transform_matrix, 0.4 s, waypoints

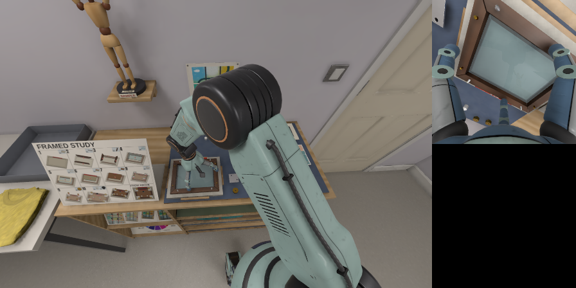R 399 261 60, -1 -16 -99, 1 99 -16, 142, tips 0 -86 144, 75 43 144, -75 43 144. Base. Camera 44 205 737, 60 -4 -80, -7 -100 0
matrix: -1.000 0.006 -0.008 0.399 0.007 0.987 -0.160 0.261 0.007 -0.160 -0.987 0.060; gripper: 0.142; thumb: 0.000 -0.086 0.144; index: 0.075 0.043 0.144; middle: -0.075 0.043 0.144
base: 0.000 0.000 0.000

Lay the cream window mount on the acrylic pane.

matrix: -1.000 0.006 -0.007 0.415 0.007 0.987 -0.159 0.230 0.006 -0.159 -0.987 0.091; thumb: 0.000 -0.088 0.143; index: 0.076 0.044 0.144; middle: -0.077 0.044 0.143
